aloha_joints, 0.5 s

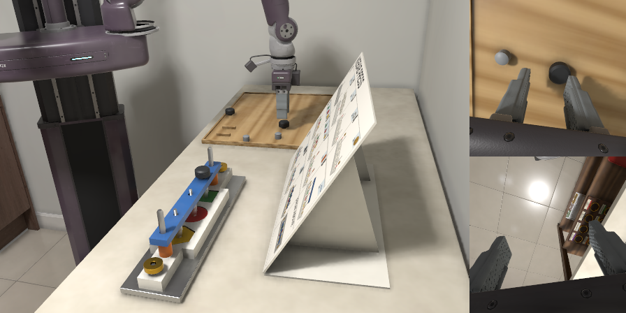R joints -16 -13 39 109 0 45 16, 331 -109 311, 0 0 -100, 0 100 0, 94. L joints 87 42 36 87 2 16 -24, 79 565 63, 1 -1 -100, -91 42 -1, 42. Torso joints 847. Base. Camera 1166 206 465, -89 17 -42, 22 97 -6
[1.525, 0.731, 0.621, 1.511, 0.032, 0.283, -0.417, 0.44, -0.279, -0.220, 0.680, 1.899, 0.001, 0.783, 0.278, 1.00, 0.847, 0.000, 0.000, 0.000]

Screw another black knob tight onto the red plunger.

[1.568, 0.750, 0.611, 1.487, 0.022, 0.290, -0.372, 0.44, -0.280, -0.219, 0.680, 1.899, 0.000, 0.783, 0.280, 1.00, 0.847, 0.000, 0.000, 0.000]
